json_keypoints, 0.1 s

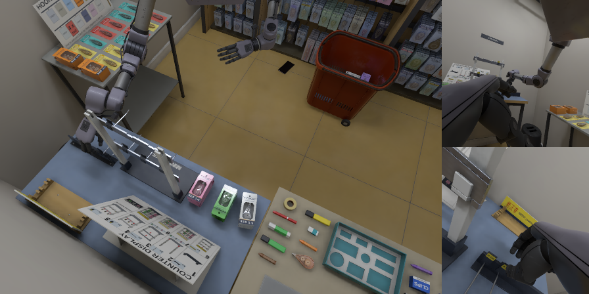R 585 -516 96, 9 -8 -99, 86 -49 11, 22, tips 15 29 124, 22 65 125, 5 65 125, -11 40 66, -27 38 59. L 81 39 142, -16 -87 -46, -76 41 -50, 96, tips 15 12 123, 26 -105 124, 5 -106 125, -16 -106 122, -40 -102 103. Base. Camera 1135 -5 1072, -48 1 -88, 3 100 -1
{"right": {"points": [575.0, -506.1, 215.2, 567.4, -505.3, 93.6, 603.4, -525.7, 98.4], "thumb": [15.1, 28.5, 123.9], "index": [22.1, 65.3, 125.4], "middle": [5.0, 65.2, 124.9], "ring": [-11.3, 40.4, 66.0], "little": [-27.1, 37.8, 59.2]}, "left": {"points": [100.9, 143.5, 197.1, 36.8, 62.4, 113.0, 125.5, 15.1, 171.1], "thumb": [15.0, 12.0, 123.1], "index": [25.9, -105.4, 124.4], "middle": [5.0, -106.2, 125.3], "ring": [-16.1, -106.3, 121.7], "little": [-39.7, -102.0, 103.2]}, "base": [0.0, 0.0, 0.000]}

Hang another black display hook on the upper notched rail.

{"right": {"points": [575.3, -506.8, 213.4, 568.4, -506.0, 91.8, 604.4, -526.2, 96.7], "thumb": [15.2, 28.5, 123.9], "index": [22.0, 65.6, 125.4], "ring": [-11.5, 40.6, 65.4], "little": [-27.4, 37.8, 58.6]}, "left": {"points": [100.9, 143.4, 197.1, 36.8, 62.2, 113.0, 125.4, 15.0, 171.1]}}
